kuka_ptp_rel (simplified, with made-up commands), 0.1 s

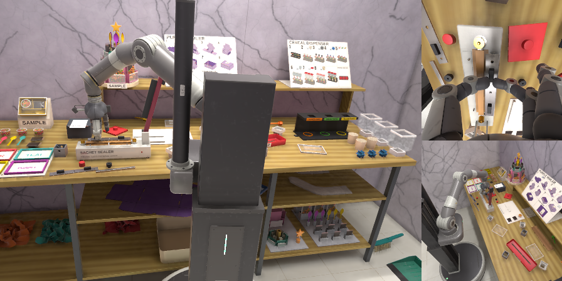R joints -60 53 -10 69 -13 69 23, 469 549 96, 3 -3 -100, 99 15 3, 4, tips 0 -16 159, 30 100 174, 0 11 160, -30 94 176. Torso joints 734. Base. Camera -1008 149 739, 91 -8 -40, -6 -100 7

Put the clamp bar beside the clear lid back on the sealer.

PTP_REL {A1 0.00, A2 0.18, A3 0.02, A4 -0.08, A5 0.05, A6 -0.13, A7 0.07}
GRIP(0.0)
